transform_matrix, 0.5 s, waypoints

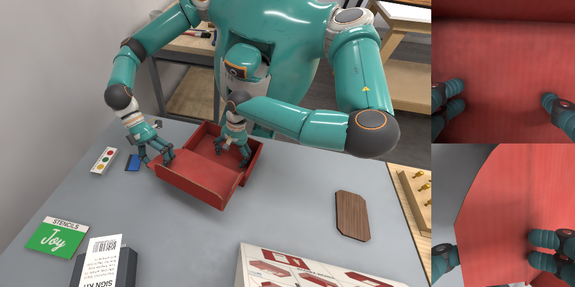R 515 -41 83, 13 66 -74, -28 74 61, 45, tips 0 -31 130, 12 30 131, -12 30 131. L 316 90 20, 10 3 -99, 13 -99 -2, 79, tips 0 48 146, 12 -47 147, -12 -48 147. Base. Camera 693 279 607, -52 -36 -78, -59 81 2
right matrix: -0.951 -0.280 0.128 0.515 -0.129 0.740 0.660 -0.041 -0.280 0.611 -0.740 0.083; gripper: 0.045; thumb: 0.000 -0.031 0.130; index: 0.012 0.030 0.131; middle: -0.012 0.030 0.131
left matrix: 0.987 0.132 0.096 0.316 0.130 -0.991 0.032 0.090 0.100 -0.020 -0.995 0.020; gripper: 0.079; thumb: 0.000 0.048 0.146; index: 0.012 -0.047 0.147; middle: -0.012 -0.048 0.147
base: 0.000 0.000 0.000

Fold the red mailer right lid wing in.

right matrix: -0.942 -0.229 0.244 0.512 -0.122 0.914 0.386 -0.038 -0.311 0.334 -0.890 0.097; thumb: 0.000 -0.031 0.129; index: 0.012 0.031 0.130
left matrix: 0.986 0.133 0.098 0.315 0.130 -0.991 0.033 0.090 0.102 -0.019 -0.995 0.008; gripper: 0.082; thumb: 0.000 0.054 0.146; middle: -0.012 -0.043 0.149
